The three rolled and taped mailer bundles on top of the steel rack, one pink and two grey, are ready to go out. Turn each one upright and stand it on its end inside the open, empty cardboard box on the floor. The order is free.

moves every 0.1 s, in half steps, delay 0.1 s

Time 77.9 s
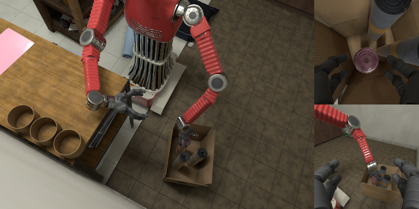C567 R503753359592537511511500401111t518437646i518564647m482564646r482436647e439730434 L578868348526595485454499411082t518550646i518452646m482451647r482550646e602753396

L487388505t500511500i500489500m500489500r500511500
L487392505t500510500i500490500m500490500r500510500
L491412505t500505500r500506500
L494436501e517466498
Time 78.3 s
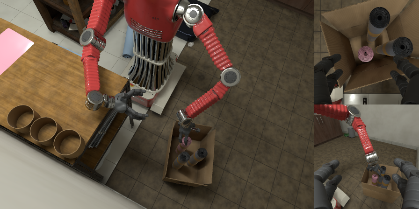C567 R503753359592537511511500401111t518437646i518564647m482564646r482436647e439730434 L576845349526595485454499411109t518563646i518438647m482438647r482562646e613741396

L496466502
L498484501
hold
hold
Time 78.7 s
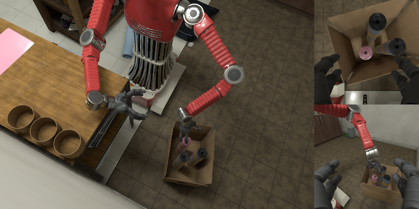C567 R503753359592537511511500401111t518437646i518564647m482564646r482436647e438730434 L575839349526595486454499411110t518563646i518437647m482437647r482563646e615736396

hold
hold
hold
L500498500
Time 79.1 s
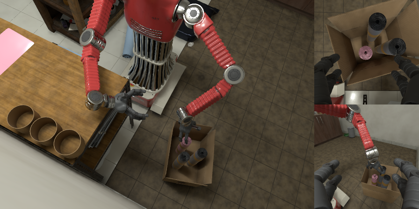C567 R503753359592537510511500401111t518437646i518564647m482564646r482436647e438730434 L575839349526595486454499411110t518563646i518437647m482437647r482563646e615736396

hold
L500498500
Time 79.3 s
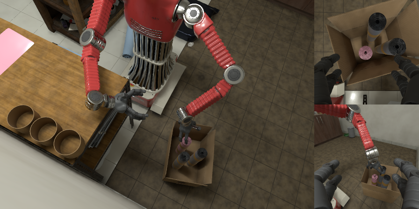C567 R503753359592537510511500401111t518437646i518564647m482564646r482436647e438730434 L575839349526595486454499411110t518563646i518437647m482437647r482563646e615736396

hold
hold
hold
hold
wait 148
done
